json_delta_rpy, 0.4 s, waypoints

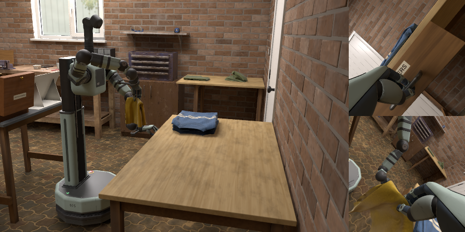R 473 -207 1004, 1 0 -100, 0 100 0, 0, tips 17 36 103, 18 49 106, 5 45 105, -11 42 103. L 559 -10 703, 71 -1 -70, -70 1 -71, 0, tips 13 -38 103, 18 -44 105, 2 -41 103, -10 -45 101. Base. Camera 1154 -2104 1438, -21 94 -26, 97 22 2

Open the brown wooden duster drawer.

{"right": {"position": {"x": -1.2, "y": 0.2, "z": 0.6}, "rotation": {"roll": 0.0, "pitch": -0.1, "yaw": 0.0}, "thumb": {"thumb_x": 0.9, "thumb_y": 28.0, "thumb_z": -16.3}, "index": {"index_x": -2.3, "index_y": -21.0, "index_z": -10.1}, "middle": {"middle_x": -0.4, "middle_y": -7.4, "middle_z": -3.5}, "ring": {"ring_x": 0.3, "ring_y": -0.4, "ring_z": -0.6}}, "left": {"position": {"x": -123.6, "y": 0.0, "z": 1.7}, "rotation": {"roll": -0.1, "pitch": -0.2, "yaw": 0.1}, "thumb": {"thumb_x": 4.1, "thumb_y": -27.6, "thumb_z": -16.8}, "index": {"index_x": -1.5, "index_y": 19.3, "index_z": -10.0}, "middle": {"middle_x": 1.4, "middle_y": 5.7, "middle_z": -3.3}, "ring": {"ring_x": 0.7, "ring_y": 2.7, "ring_z": -1.2}}, "base": {"forward": -0.1, "left": 0.0, "turn_left": 0.0}}
